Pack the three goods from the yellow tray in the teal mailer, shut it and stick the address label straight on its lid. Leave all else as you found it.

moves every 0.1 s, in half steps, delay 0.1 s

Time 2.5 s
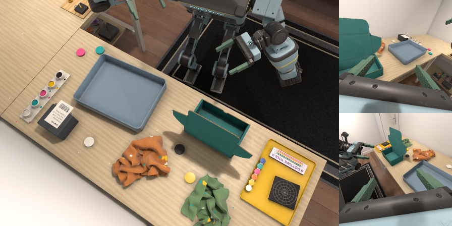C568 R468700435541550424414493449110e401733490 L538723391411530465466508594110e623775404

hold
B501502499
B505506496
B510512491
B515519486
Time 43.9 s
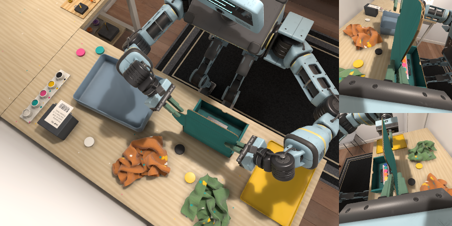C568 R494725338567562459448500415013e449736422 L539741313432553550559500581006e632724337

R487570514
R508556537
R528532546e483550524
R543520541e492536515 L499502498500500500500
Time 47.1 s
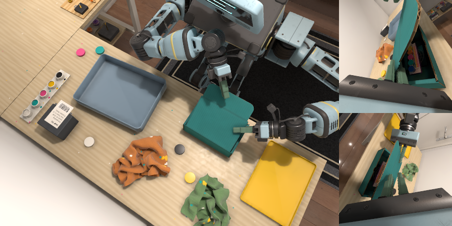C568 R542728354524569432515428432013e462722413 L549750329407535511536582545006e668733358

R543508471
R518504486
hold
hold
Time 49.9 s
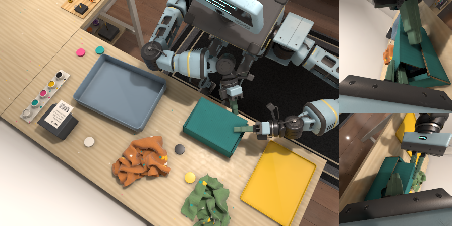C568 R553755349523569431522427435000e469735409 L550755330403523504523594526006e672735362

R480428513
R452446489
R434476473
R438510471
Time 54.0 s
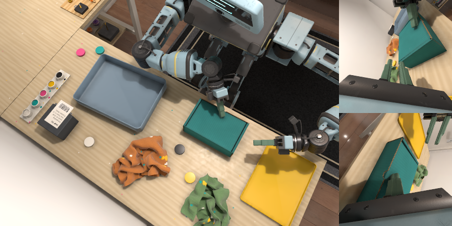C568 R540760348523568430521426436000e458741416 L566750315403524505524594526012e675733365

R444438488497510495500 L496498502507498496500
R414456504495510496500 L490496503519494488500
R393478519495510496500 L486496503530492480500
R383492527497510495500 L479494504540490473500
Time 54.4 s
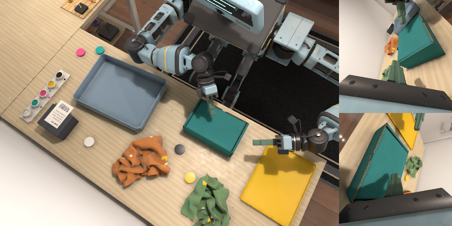C568 R526750347519565427513424436000e451737420 L565750315404529505529589535000e674733365

R381494527497510495500 L478494505547486469500
R379496527497510495500 L474498507549484468500e472496467
R379498527497510495500 L471502508550484470500e464490460
R380498528497510495500 L466506508551486469500
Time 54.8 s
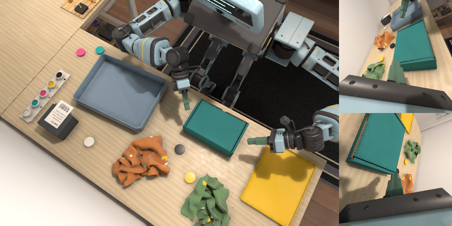C568 R499749353516563424505422437000e435740437 L560749316412546509540564565000e669733359

R381498527497510495500 L466510508549486468500
R379496527497510495500 L467512510549484468500
R379496527497510495500 L465512511550484470500
R380496528497510495500 L470508511543488474500
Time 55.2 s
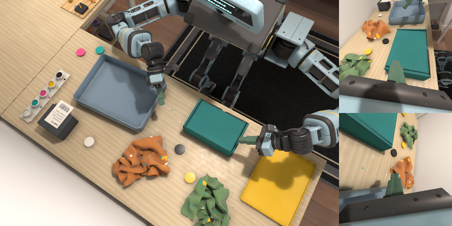C568 R473748359513561421498421439000e425742458 L552751318422560520542526587000e659731350

R379496527497510495500 L475506508534490478500
R377496528495510496500e488494581 L485504506520494487500
R379496527495510496500 L495502503509498495500
R380496528497510495500
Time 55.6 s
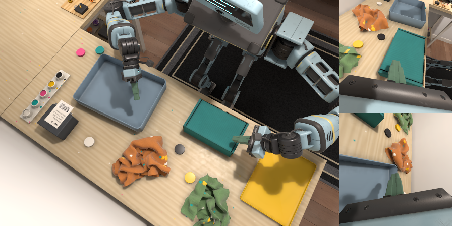C568 R447748365509558419491420441000e421742477 L548752320429564529538501592000e651730344

R378496529498510496500
R379498527498510496500 L500500500500500500500
R379498527495512496500
R377496528495512496500
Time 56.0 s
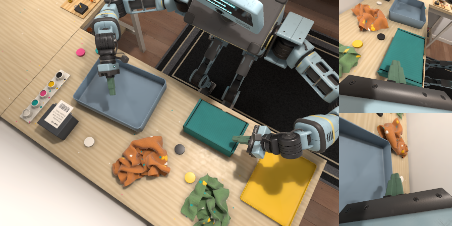C568 R421747371506556418484419444000e420742488 L548752320429564529538500592000e651730344

R378496529498510496500
R378496529498510496500e500494504
R377498528497512495500e500496496
R375494528495512496500e498496483
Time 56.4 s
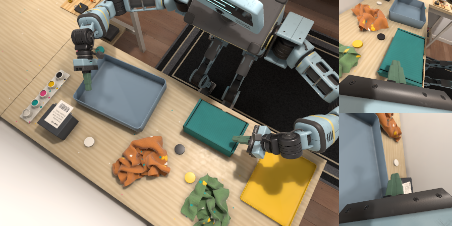C568 R394747377502554416477419447000e420742491 L548752320429564529538500592000e651730344

R382498525496510497500e497498468
R395506507497508499500e499496454
R422516484499508498500
R455520469
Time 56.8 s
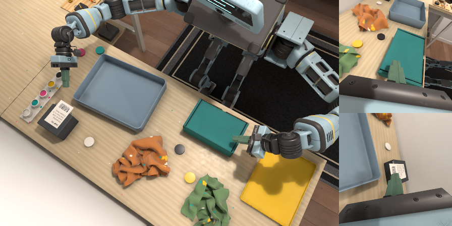C568 R371747380498552415471418451000e420741485 L548752320429564529538500592000e651730344

R483522466
R495514478 L500500500
R500504491
hold
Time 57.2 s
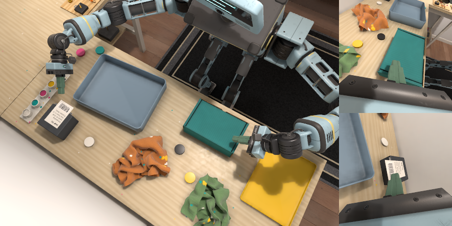C568 R367751374497552415470418451000e421741475 L548752320429564529538500592000e651730344

hold
hold
R501504497500500500540
R502506495500500500540
R504510491500500500540
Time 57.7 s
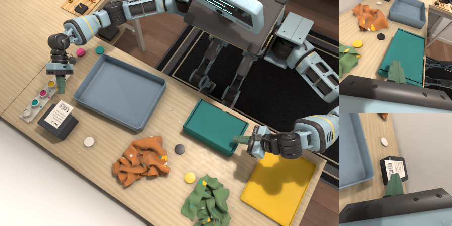C568 R367751374497552415470418451001e421741475 L548752320429564529538500592000e651730344

R504514487500502500540
R502518483500502500534
R502518479
R501518472
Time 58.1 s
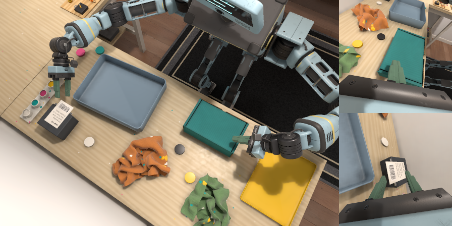C568 R368754371496552415470418451059e421742474 L548752320429564529538500592000e651730344

R499518467
R497516472
R499512480
R499506489
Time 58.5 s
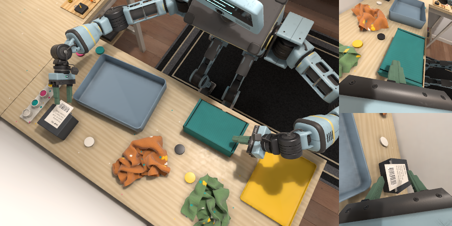C568 R368758365496552415469418451064e422743467 L548752320429564529538500592000e651730344

hold
hold
hold
R500500500500500500460
R500500500500500500460
R500500500500500500460
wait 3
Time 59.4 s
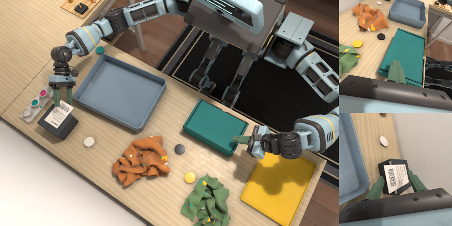C568 R368759364496552415469418451064e423743466 L548752320429564529538500592000e651730344

R500500500500500500460
R499500498498500501460
R495504496498500501470
hold
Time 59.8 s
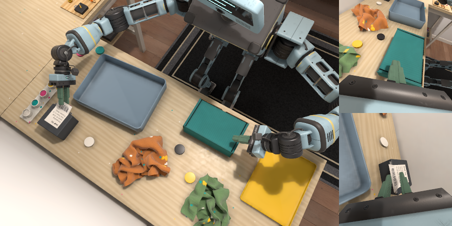C568 R369758365496552415469418452015e422743467 L548752320429564529538500592000e651730344

hold
hold
R501494497
R500484500
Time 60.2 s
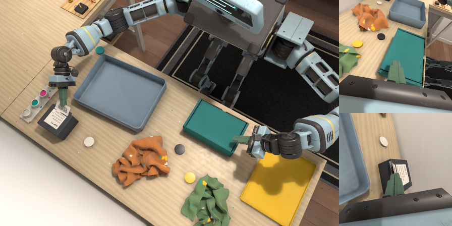C568 R368759364496552415469418452000e423743466 L548752320429564529538500592000e651730344

R505468509
R513450520
R521434532
R533428542
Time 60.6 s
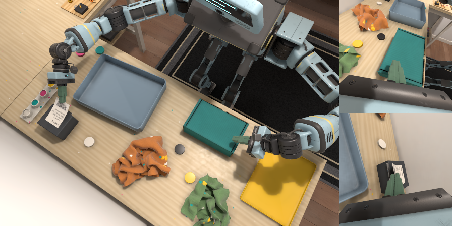C568 R369752366496552415470418452000e422741469 L548752320429564529538500592000e651730344

R552438536
R574456518
R596480498501498497500
R612494482
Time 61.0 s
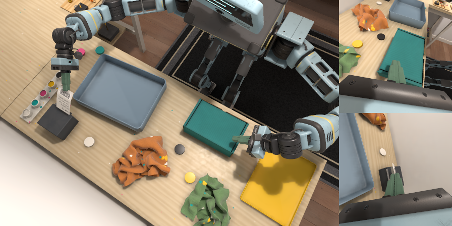C568 R380739373495552415470418452000e420738481 L548752320429564529538500592000e651730344

R622502475
R626504473
R626506473
R628504472499498498500e500496487
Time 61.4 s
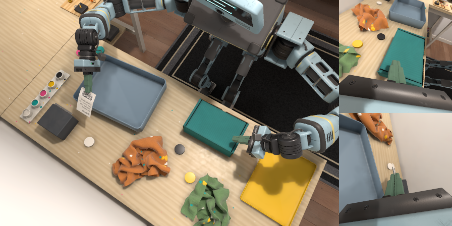C568 R405738369496552415470418451000e420739486 L548752320429564529538500592000e651730344

R626504473
R624502474500498500500
R624504474
R621502473
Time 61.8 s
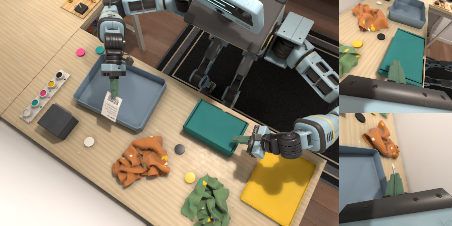C568 R432739363496552415470418451000e420739480 L548752320429564529538500592000e651730344

R624502474e508498433
R626504473500498500500
R624504474
R624504474
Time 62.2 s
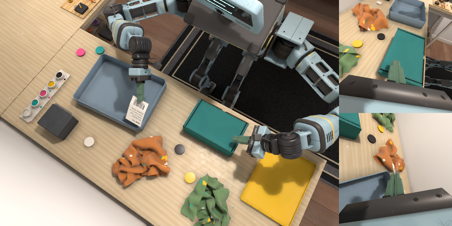C568 R459739358496552415470418451000e422739465 L548752320429564529538500592000e651730344

R622502475
R624502474e549488398
R624502474e555484402
R621504473500498500500e567486403
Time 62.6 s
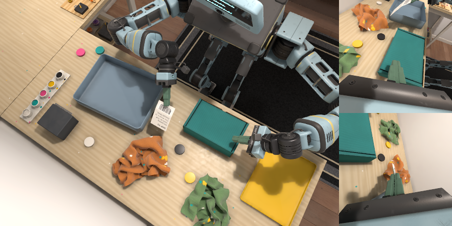C568 R485740352496552415470418451000e431738444 L548752320429564529538500592000e651730344

R621504473e575488405 Le499494503
R624506474e584486409
R622502475
R622502475
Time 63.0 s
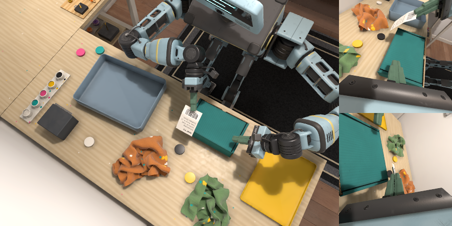C568 R512740347497552415470418451000e446735424 L548752320429564529538500592000e651729344

R603502478498500501500
R577502483
R543502491
R517500498
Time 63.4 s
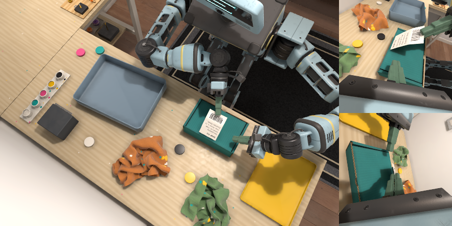C568 R534741342497552415470418451000e465733411 L548752320429564529538500592000e651729344

hold
hold
hold
hold
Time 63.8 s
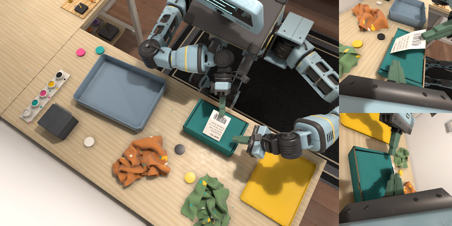C568 R536741342497552414470418451000e466732410 L548752320429564529538500592000e651729344

R498510501
R496522505500502500500
R497530508
R505536513
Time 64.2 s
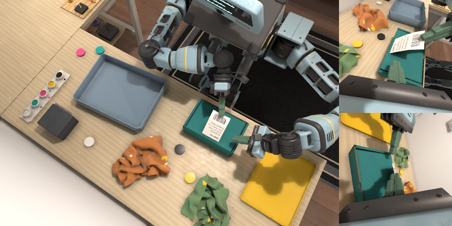C568 R536743342497552414470418452000e466734410 L548752320429564529538500592000e651729344

R508538516 L498500501
R511536517 L493502504
R510536515 L473510514500498500500
R507538514 L452520525
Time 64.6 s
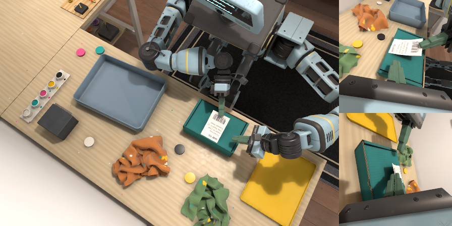C568 R537751345496552414469418452000e466738411 L547752320429564529538500592000e650729344

R505536509 L439524534500498500500
R503530505 L435524536500498500500
R502518504 L442524532500498500500
R502512504 L454524528
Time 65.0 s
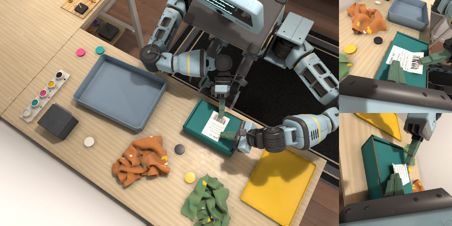C568 R539757347496551414469417453000e466742411 L535757326429564528537500593000e644730341

R501512502504500500500 L475522522
R501510502 L494518519e503500501
L511512521e517498507
L520512530e523500510
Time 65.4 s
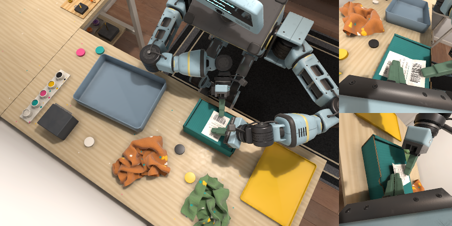C568 R539758348496550414470417453000e466742411 L529760331428564528536501593000e641731339

L521512527e524496512
L515512521e518498509
L508512512
hold
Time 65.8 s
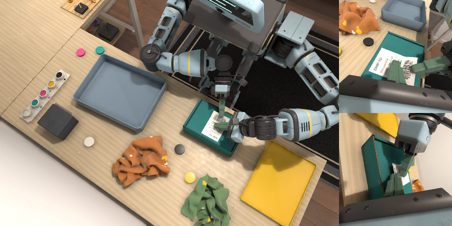C568 R539758348496550413470417453000e466742411 L532761337428563527536501593000e646730342

hold
hold
R499500498500500500500
hold
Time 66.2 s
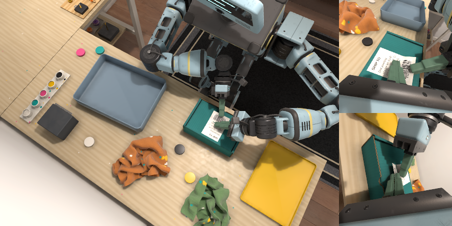C568 R539758348496550414470417453000e466742411 L532761338428563528536501593000e646731342

hold
hold
R499500498500500500500
hold
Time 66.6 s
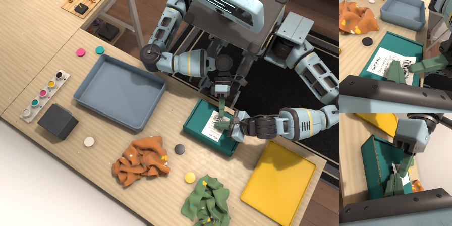C568 R539758348495549413470416454000e466742411 L532761338428563528536501593000e646731342

hold
hold
R500502500500500500510
hold
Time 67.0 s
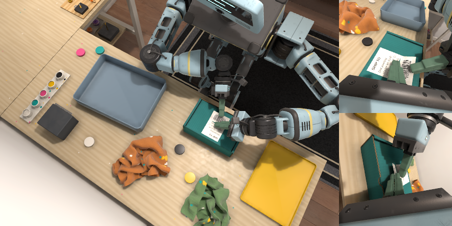C568 R539758348495549413470416454000e466742411 L532761338428563528536501593000e646731342

hold
R501502502504500498500 L502510499
R500506504505500497500
R502506512506500499500e496492500 L502508499
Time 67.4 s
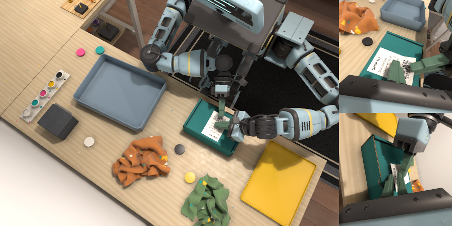C568 R539758348495550413470417454010e466742411 L532761338428563528536501593000e646731342

R501500524e497472499
R493494535e487468505
R482486539e474478511
R463478542 L501506502
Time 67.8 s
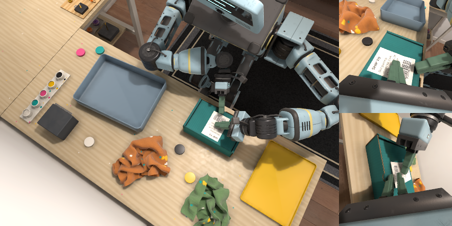C568 R539758352496552415470418452010e465738411 L533761338428564528536501593000e646730342

R446468544 L504506503
R432458547 L508508512
R422450549502500499500 L516508523
R424446548 L523508531
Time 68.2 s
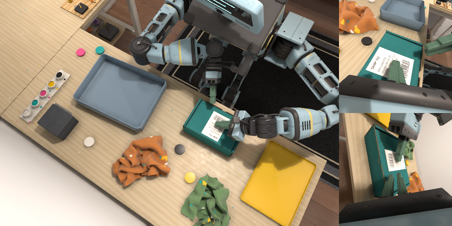C568 R528751362496552414470418452010e454735418 L533761339428564528536501593000e647731342

R429448546 L525508535
R449462531500502500500 L522502534
R472480516 L519490528
R493494504 L513478516
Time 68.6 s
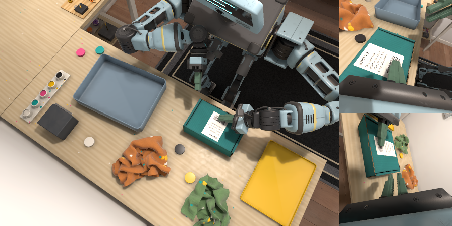C568 R513741371496552415470418452010e441730430 L538761346428564528536500593000e652731345

L505470506
L503478501
L500490500
hold
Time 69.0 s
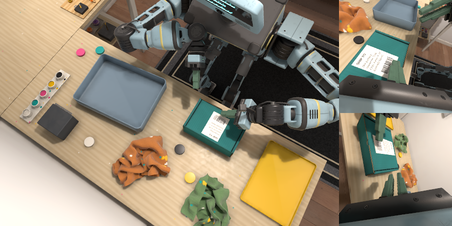C568 R512740372496552415469418452010e440730430 L539756348428564528536500593000e654729346

hold
R496500497500500500540 L503498496500500500540
R485494485500500500540 L516490487500500500540
R475486470500500500540 L535478475500500500540
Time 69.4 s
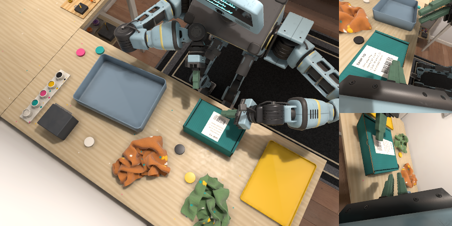C568 R512740371496552415469418452017e440730431 L539755348428564528537500593004e654729346

R470484464500500500540 L559462458500500500540
R473484465500500500535 L580448441500500500540
R482490478 L589442436499500498532
L587444437e531490525
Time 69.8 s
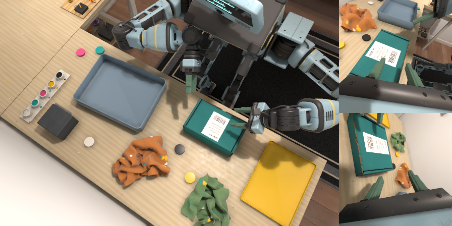C568 R506737365495552415469418451074e438730433 L551748340428564528536500593062e661729351

L569456451e520492517
L547470465e508496512
L522488482e503500505
L506496495e499500503
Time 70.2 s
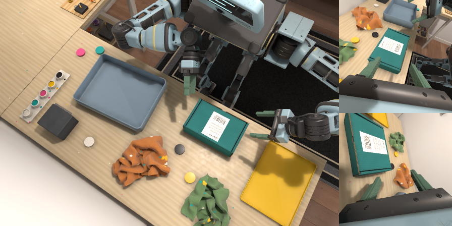C568 R505737364496552415469418451080e437730434 L566738329429564528536500593080e665728355

Le499500503
hold
hold
hold
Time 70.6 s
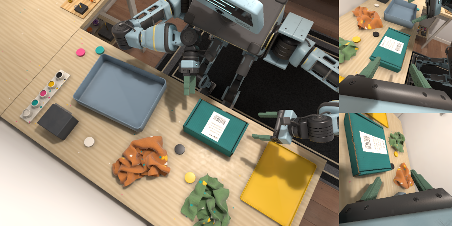C568 R505736364496552415469418452080e437730434 L567738328429565528536500593080e665728355

hold
hold
hold
hold
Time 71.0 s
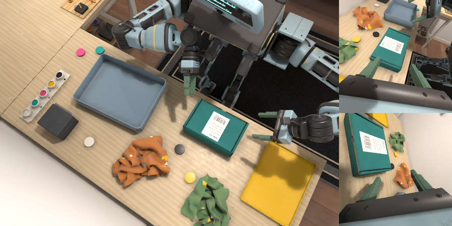C568 R505736364495552415469418452080e437730434 L567738328429565528536500593080e665728355

hold
hold
hold
hold
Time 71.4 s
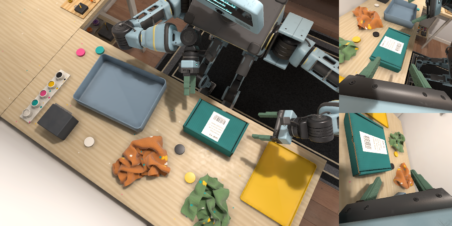C568 R505736364496552415469418452080e437730434 L567738328429565528536500593080e665728355

done
